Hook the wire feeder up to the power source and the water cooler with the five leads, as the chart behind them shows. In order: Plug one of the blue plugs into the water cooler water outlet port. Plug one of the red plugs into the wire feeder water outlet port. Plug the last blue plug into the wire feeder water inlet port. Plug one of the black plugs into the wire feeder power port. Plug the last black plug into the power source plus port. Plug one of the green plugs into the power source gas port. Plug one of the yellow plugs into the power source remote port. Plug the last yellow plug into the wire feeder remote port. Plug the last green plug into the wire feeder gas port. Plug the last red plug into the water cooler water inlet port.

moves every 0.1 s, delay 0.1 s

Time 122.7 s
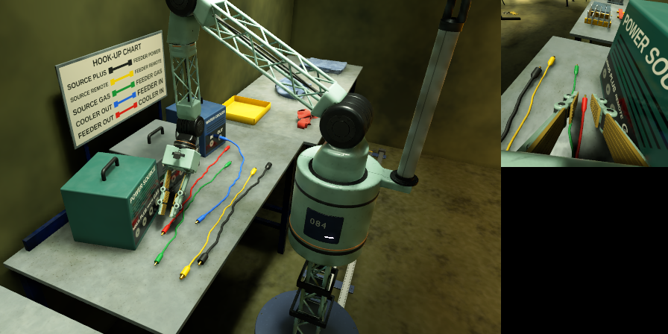C532 R430730533480575436405500530033e449551585

R497528496
R498520497
R499511498
hold
hold
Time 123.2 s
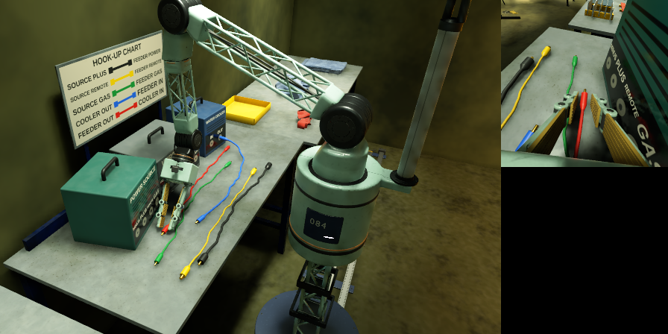C532 R429741531480574436405500530033e445560586

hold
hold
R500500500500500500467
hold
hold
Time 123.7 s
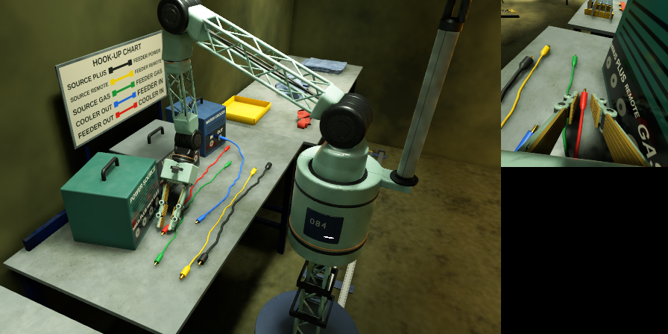C532 R429741532480575436405500530022e445560586

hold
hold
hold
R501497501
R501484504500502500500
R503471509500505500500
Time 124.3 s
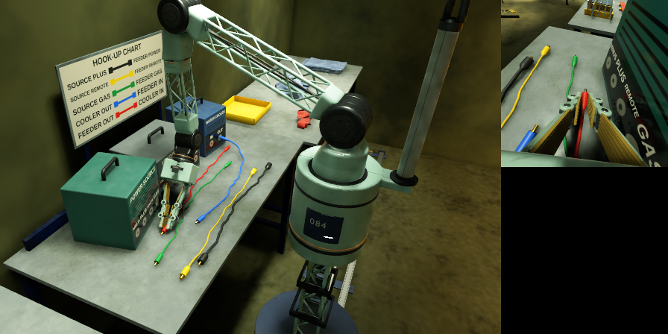C532 R429739532479574437405500531016e446558586

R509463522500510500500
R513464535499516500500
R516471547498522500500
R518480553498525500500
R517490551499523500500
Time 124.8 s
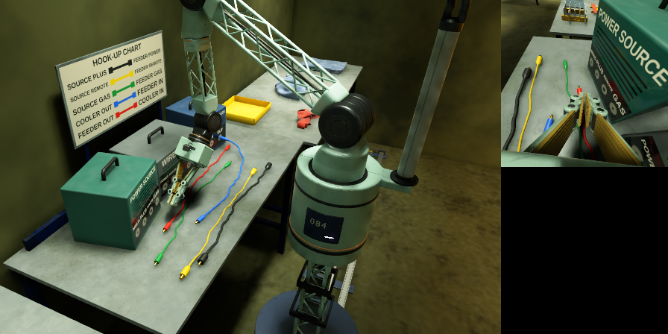C532 R436722552459574447421500561000e464541601

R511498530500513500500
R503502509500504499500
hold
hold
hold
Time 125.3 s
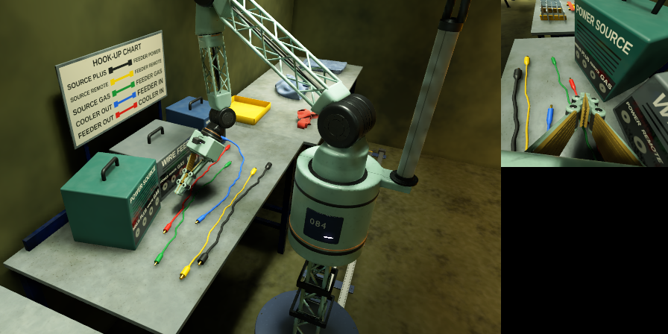C532 R439722559453574452428500570000e469541607

hold
R497498491500495500538
R494496482500488500500
R490496473500483500500
R490497468500480500500
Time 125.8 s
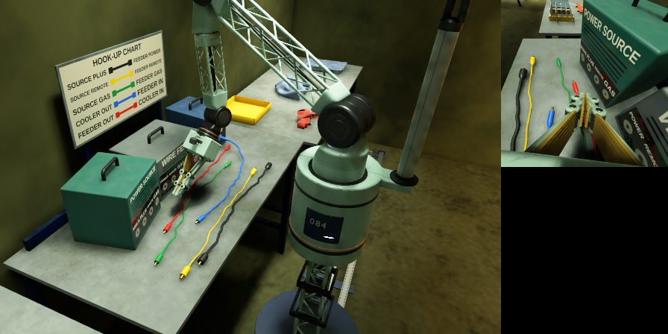C532 R437720553461574446419500558012e466539601

R489501466500479500500
R489507468500480500500
R492512475500484500500
R494513483499489500500
R497508491499494501500
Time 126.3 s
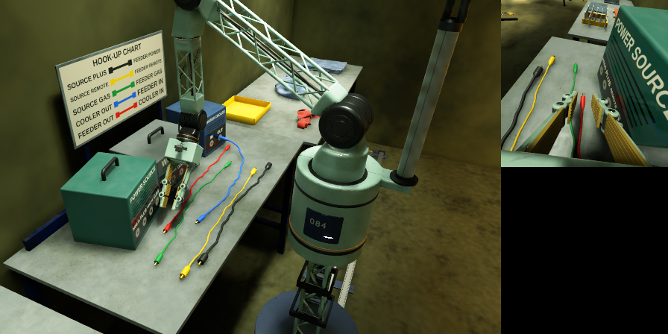C532 R432724538481575436404500529038e455543588

hold
hold
R501500501500501500500
hold
hold
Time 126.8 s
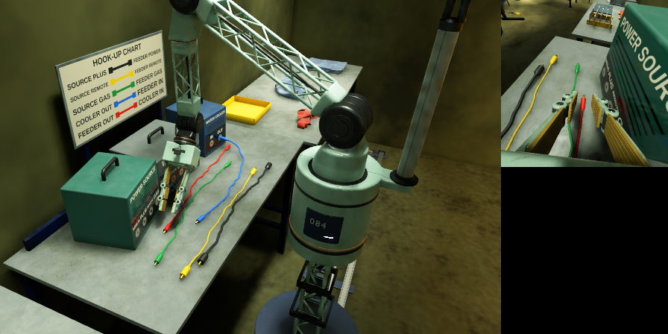C532 R432725537481574436404500528038e454544588

R498512498500500500492
R497524496
R497532495
R498531496
R498525496
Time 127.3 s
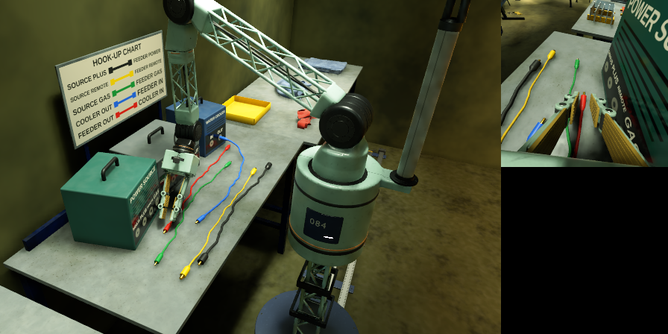C532 R430737535482574435404501527030e448556589

R498517497
R500508498
hold
R500500500
hold
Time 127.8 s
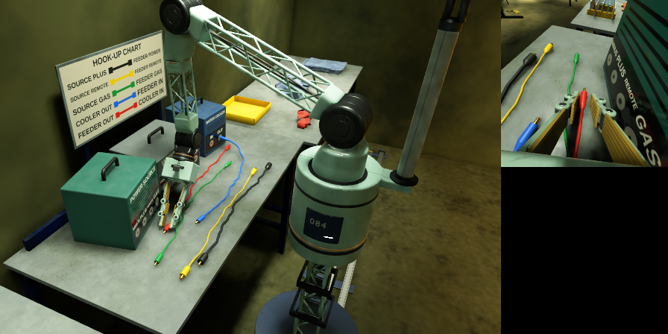C532 R430742535482574435404500528030e446561589

R500500500500500500470
R500500500
hold
hold
hold
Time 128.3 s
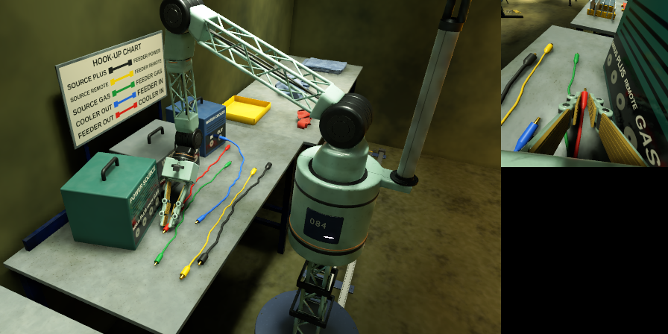C532 R430741535482574436404500528017e446560589

hold
R500498501
R501485503500502500500
R503471508500505500500
R508463521501510500500
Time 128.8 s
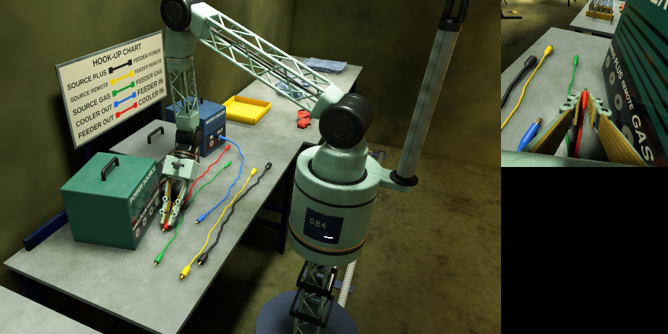C532 R430735536479574437405500531016e449554589

R512464535500516500500
R516470546499522500500
R518479552498525500500
R518489554499527500500
R519496555500527500500
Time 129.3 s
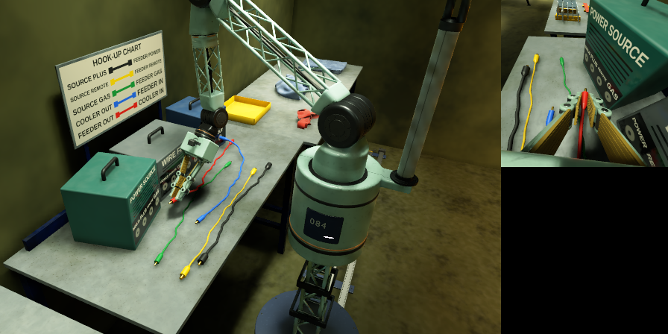C532 R439721560455574450425500566016e470541608

R519500555501527500500
R519502556501527499500
R519502555501527499500
R519502555501528499500
R519502555501528500500
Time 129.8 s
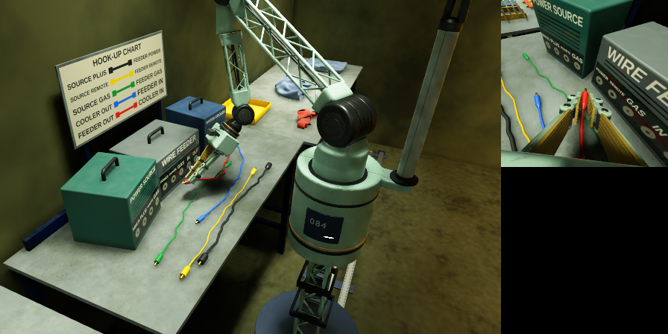C532 R450721589437574476466501594016e487543628

R519501556501528500500
R519501556502528499500
R518502555502529499500
R517503555502529499500
R514504553502527499500
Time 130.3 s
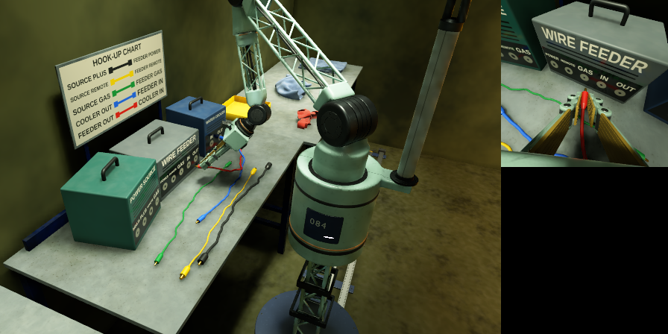C532 R461722618433574509515501599016e499546638

R505507545502522499500
R495512536502517499500
R487515524502510499500
R483514514502505499500
R488509506
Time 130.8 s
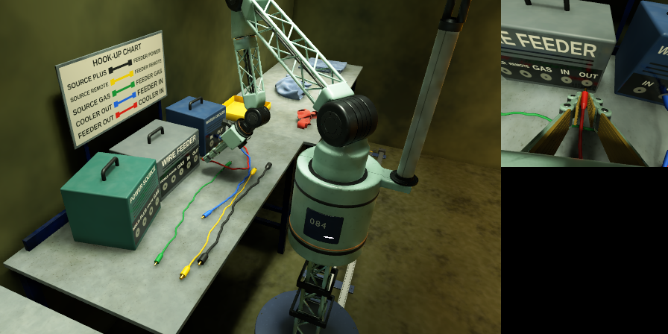C532 R460728635438574526539500592016e495551638

hold
hold
hold
hold
R499500500
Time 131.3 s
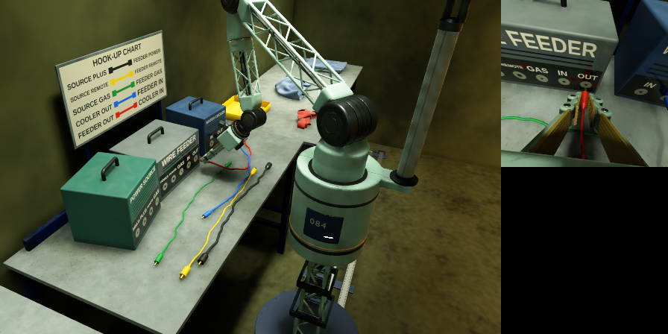C532 R459729635439574527539499592016e493551637

hold
R499500500
hold
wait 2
R498500501
R496501503500501501500
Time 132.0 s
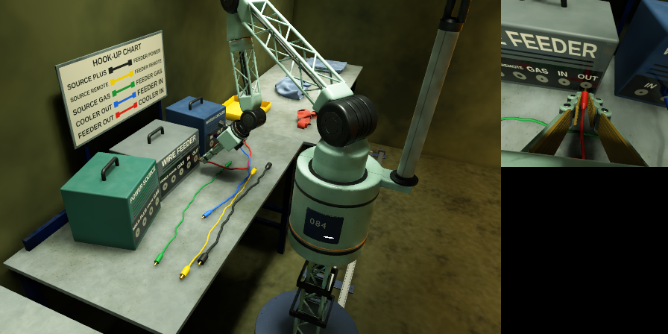C532 R458729636439574527539499592016e492551637

R494501503
R494500502
R495499502
R495499502
R494500502
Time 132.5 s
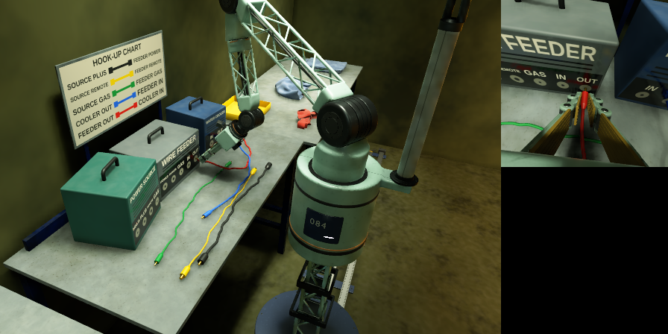C532 R455729637438574527540500592016e491551636

R494500503
R494500503
R493500503
R493500503
R491500504
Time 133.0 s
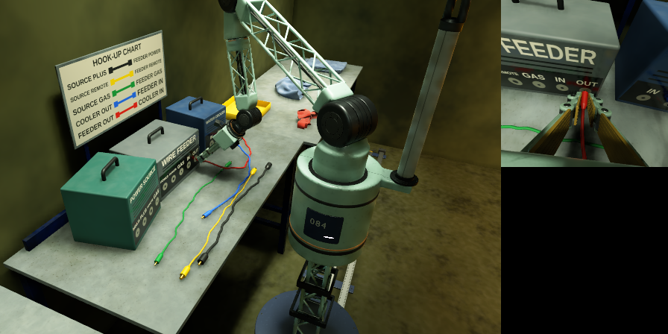C532 R453729638439574527540500592016e490550634

R490500505
R489500505
R489500505
R500500500500500501500
hold
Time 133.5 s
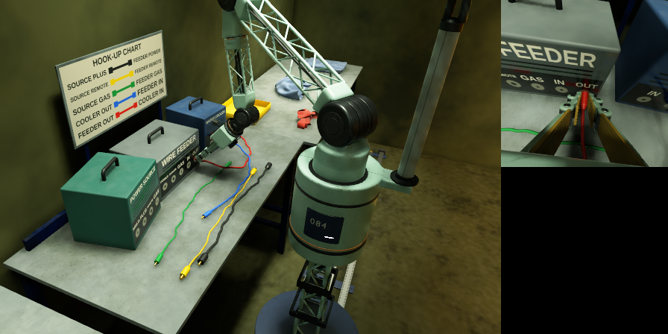C532 R452729638440575527540500591017e489549633

hold
R500500499500500500500
hold
hold
R501500500500499501500
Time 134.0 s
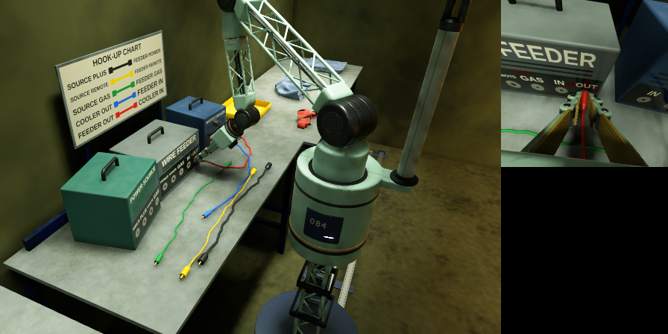C532 R452729638439574527541500591016e489550633

R502500499
hold
hold
R500500500500500500500
hold
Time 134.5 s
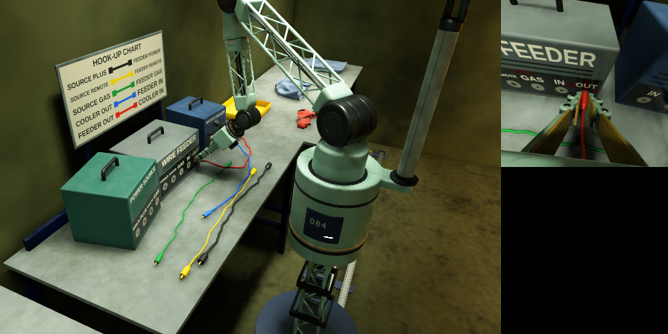C532 R452729638438573527540500592016e490551635

hold
hold
R500500500500500500521
hold
hold
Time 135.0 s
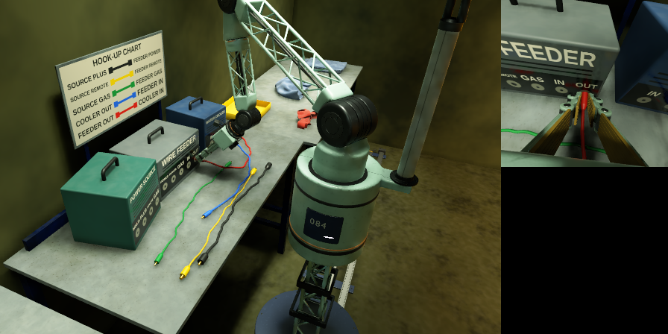C532 R452729638438573527540500592019e490551635

hold
hold
hold
R503495499
R510482496500499499500
R515473488500495499500
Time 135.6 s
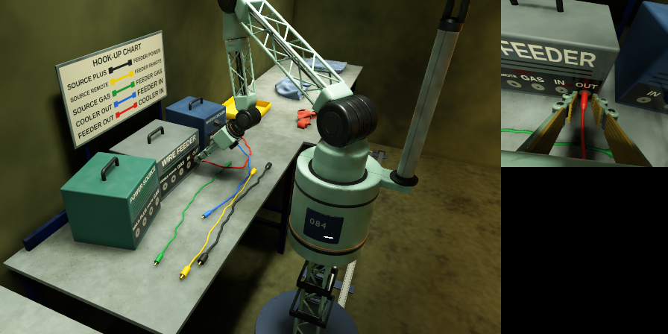C532 R453727638438573527540500592037e492548634

R516472475500487500500
R509479462499482500500
R498488453499483501500
R487496448499485501500
R482501446499486500500
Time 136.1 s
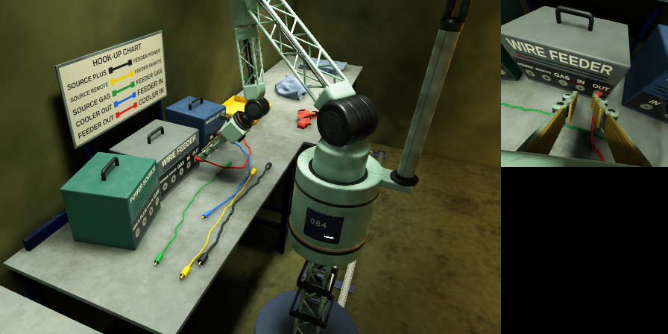C532 R457716620434574513518499598038e494539630

R482501446499486500500
R480500447499487501500
R477501449498487501500
R476500448498487501500
R476500446499487501500
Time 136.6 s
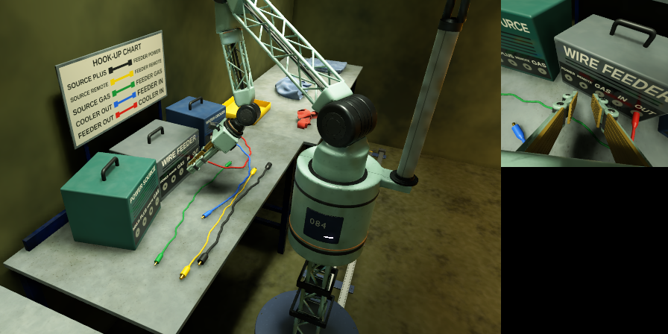C532 R445716593433574498496499600038e477540615

R477500444499487501500
R478500442499487501500
R480500440499487500500
R481500438499487500500
R483500437499487501500
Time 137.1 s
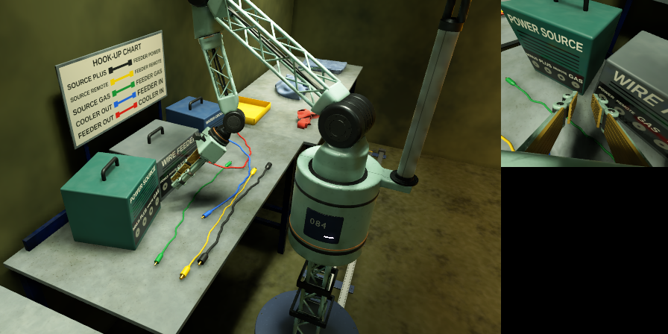C532 R433716562435574483474499596037e459540591

R486500435499488501500
R489500433499488501500
R492500431499487501500
R495500432499487500500
R498500432498488500500
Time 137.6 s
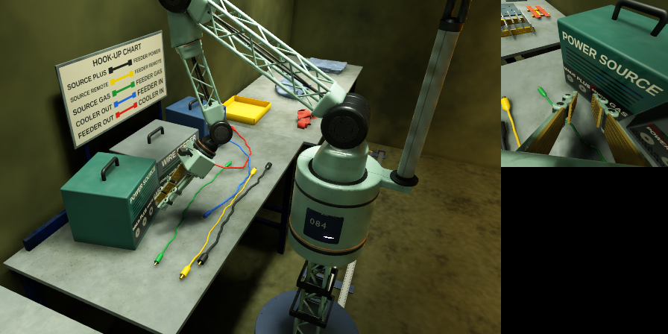C532 R426716527440574469453499588038e445540560

R502500432498488501500
R505500433499487501500
R506500434499487500500
R506500435499487500500
R503500438499488500500
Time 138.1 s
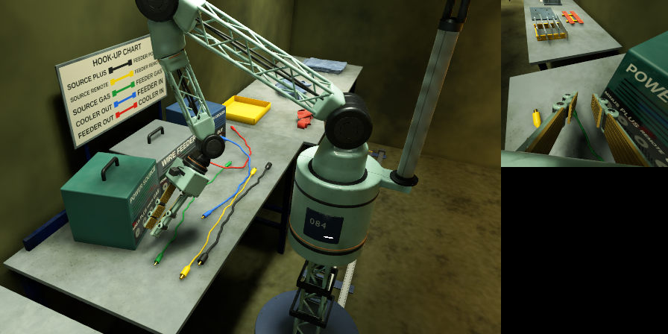C532 R427716491449574457435499576038e439540527

R500500440498488500500
R499499442498488500500
R498499449499489500500
R500499460499491500500
R500499475499494500500
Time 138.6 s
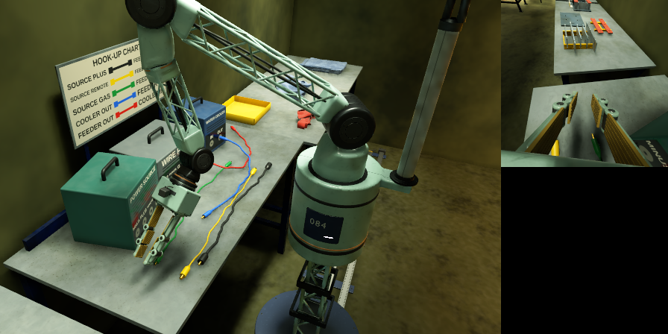C532 R426716461458574447421500562037e441537502

R500500489
hold
hold
hold
B499500500
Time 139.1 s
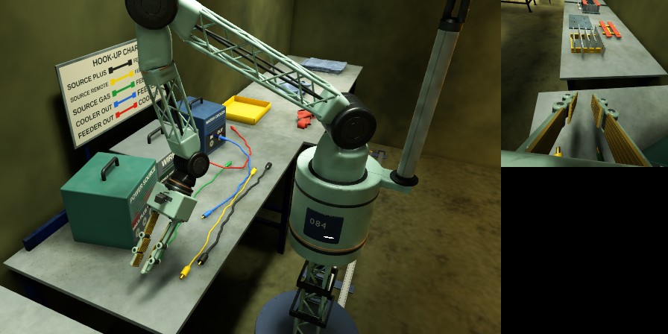C532 R426716456460574445419500559038e441537500

B494500500
B486500500
B476499500
B468499500
B460500500
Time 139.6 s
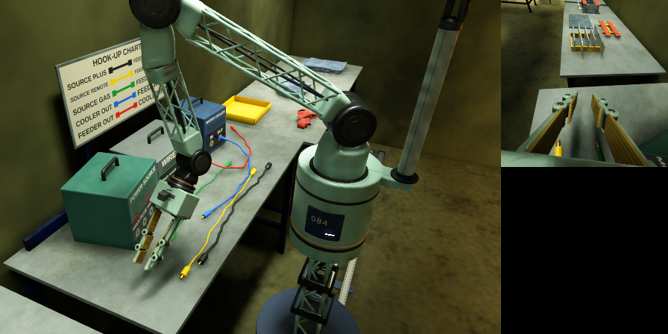C532 R429716463460574445419500559038e445537509

B454500499
B448499499
B443499499
B438500500
B435500500
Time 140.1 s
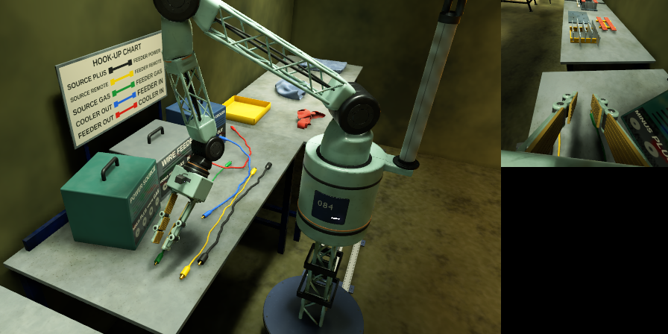C532 R439716488460574445419500559038e456537535

R500500500 B433499500
B433499499
B433499499
B435499500
B438499500
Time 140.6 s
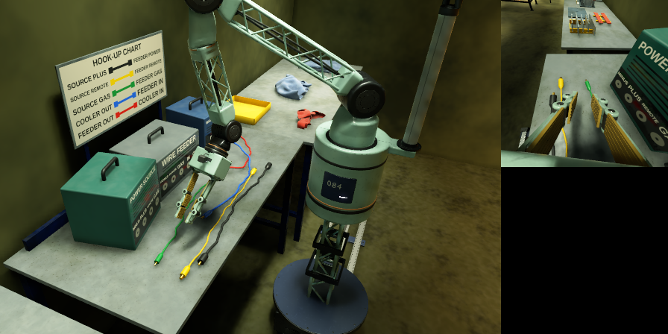C532 R454716521460573445419500559038e470537568

B442499499
B446499499
B452499500
B459500500
B466500500
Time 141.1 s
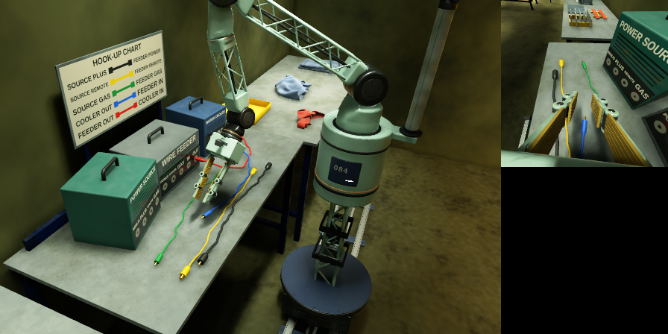C532 R465716548460573445419500559038e481538594

B474499500
B482499500
B491500500
hold
hold
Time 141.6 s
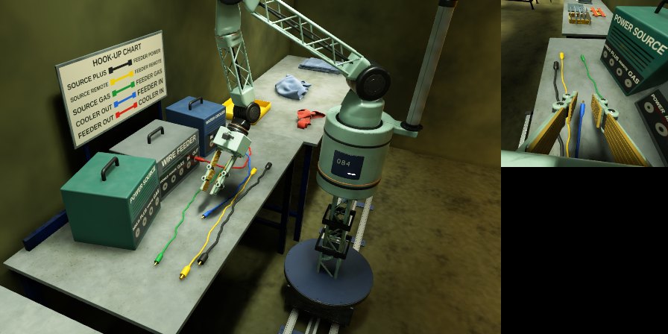C532 R469716558460573445419500559038e484538602

hold
hold
hold
R500502500
R500512499
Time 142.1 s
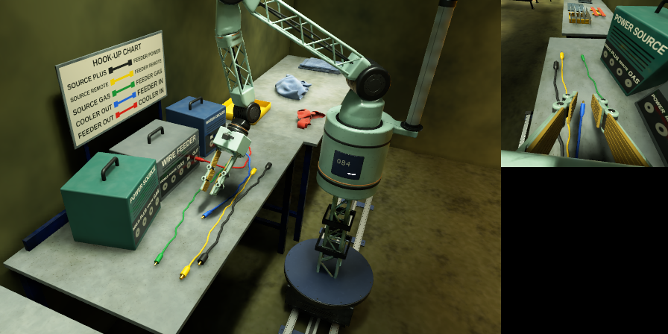C532 R469716557460573445419500559038e484538601

R499525499
R498534498
R499536498
R499535498500501501500
R499534499
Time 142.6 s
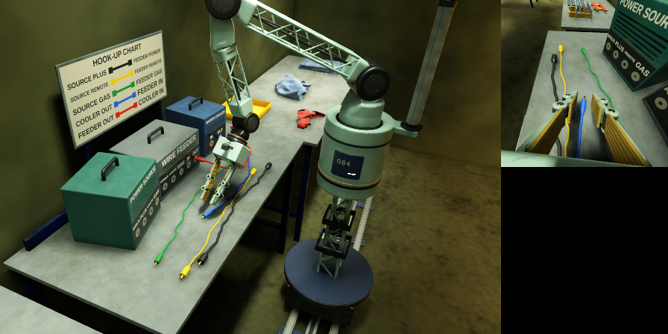C532 R468731556460573445419501559038e475556599

R499527499
R500518499
R500508499
hold
R500500500
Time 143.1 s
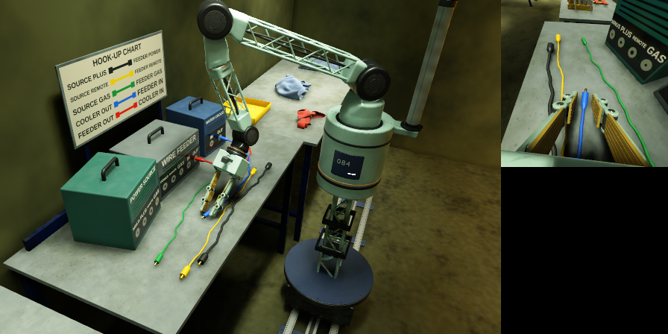C532 R468742556459573445420500560038e471566598

hold
hold
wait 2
R501500500
hold
hold
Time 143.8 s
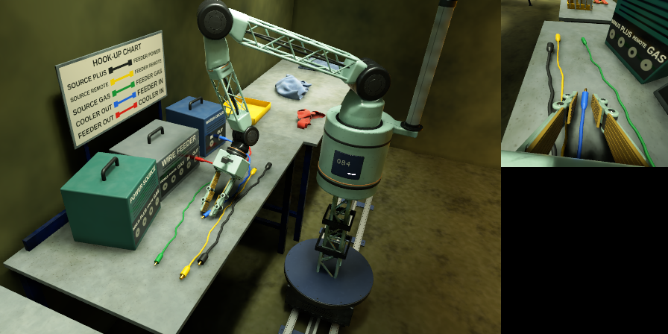C532 R468742556459573445420500560038e471566598

hold
R500500500500500500462
hold
hold
hold
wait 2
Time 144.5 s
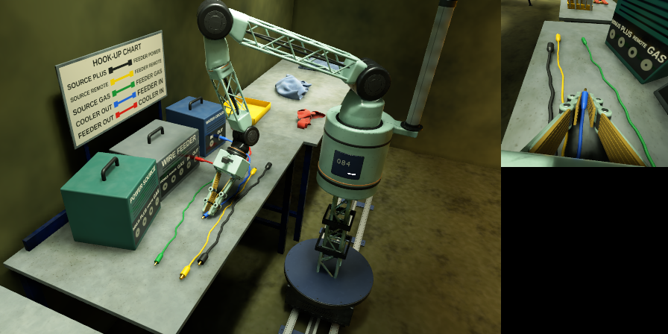C532 R468742556459573445420500560017e471566598

hold
hold
R499492502500501500500
R499478505500504500500
R498467514500509500500
R493464526500517500500
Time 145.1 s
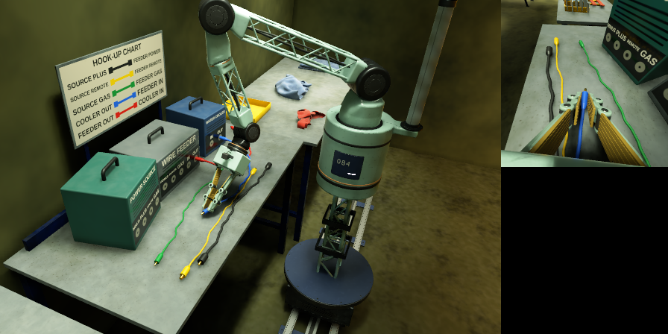C532 R468733559456573448424500565016e474558598

R490469536500523500500
R490475541501527500500
R489483543501529501500
R487491543502529501500
R487497543502529501500
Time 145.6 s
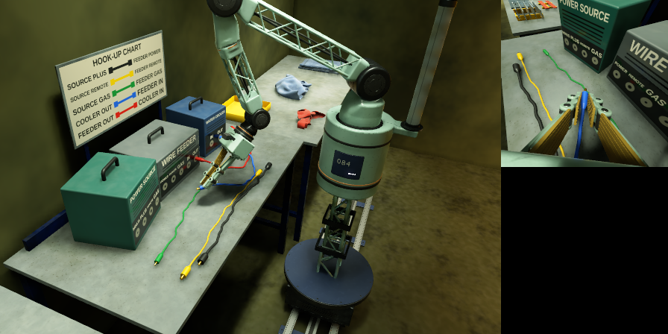C532 R463722580438573471460502592016e479547600

R489500543503530501500
R493502544503530501500
R497502544503531501500
R500502545503530500500
R500502544504529500500
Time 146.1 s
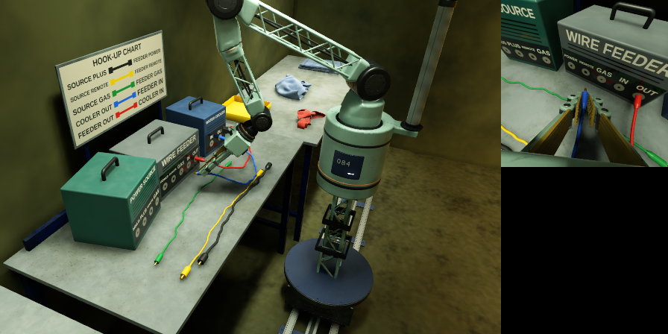C532 R460722603432573504509503600016e480548593

R496506541504526500500
R488510533503520500500
R483513525502514499500
R480515516502508499500
R485512509
